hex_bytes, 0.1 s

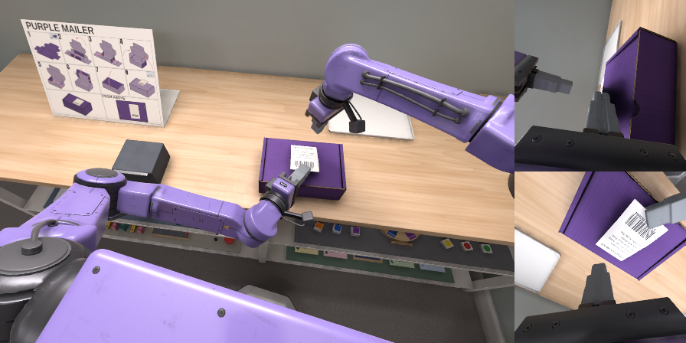R 161 504 441, -4 98 18, -78 8 -62, 0. L 124 564 341, 61 15 78, -2 98 -17, 0. Base. Head 16 59. Camera 1535, 0 86 51, 100 0 0

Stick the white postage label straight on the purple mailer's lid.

7EF8518A7800800800FFF8028337F3800800800FFF800800800800800
